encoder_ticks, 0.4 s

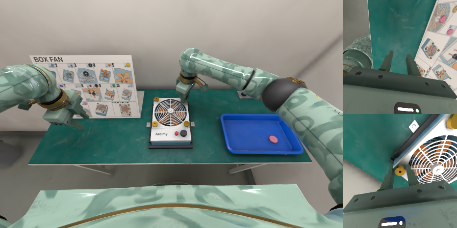R joints 77 17 -78 77 103 -109 -144, 539 -77 91, 0 0 -100, -83 55 0, 32. L joints 52 72 -51 123 112 -112 -11, 389 341 141, -1 0 -100, 100 -7 0, 36. Torso joints 293. Base. Camera 153 -1 564, 53 -1 -85, -2 -100 0
2921,2245,1158,2929,3222,808,415,32,2645,2868,1462,3453,3326,776,1925,36,293,0,0,2048

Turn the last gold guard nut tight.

2920,2243,1159,2926,3221,809,412,0,2645,2868,1462,3452,3326,776,1925,36,293,0,0,2048
